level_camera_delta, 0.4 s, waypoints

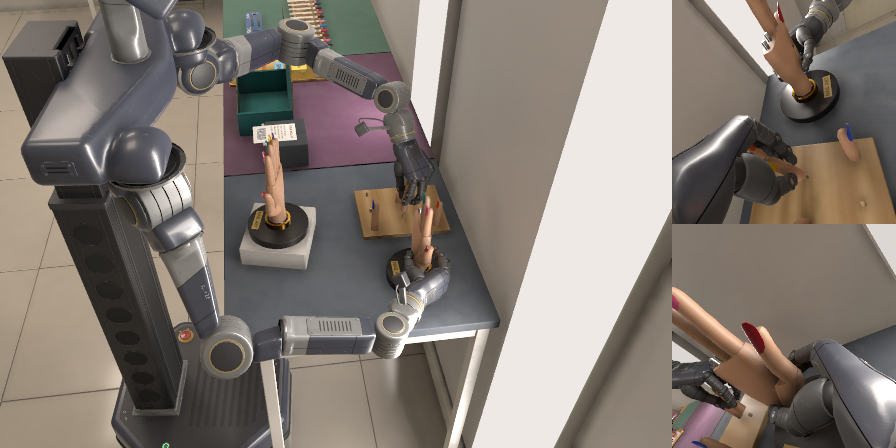R 179 967 926, -14 13 98, 99 -1 15, 28, tips 15 26 124, 24 69 126, 6 69 125, -10 43 56, -22 41 51. L 162 969 1114, -6 100 -3, -54 -1 84, 8, tips 15 -35 124, 24 -56 126, 6 -59 125, -10 -40 60, -21 -40 54. Base. Camera 1046, 0 69 73, 100 0 0

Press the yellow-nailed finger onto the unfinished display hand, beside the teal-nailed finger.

R499500501500499500485t501514496i498490497m501493498r499500500l501499501 L500444490500459501492t502487496i499507498m500506497r500499497l500499497 B500500500
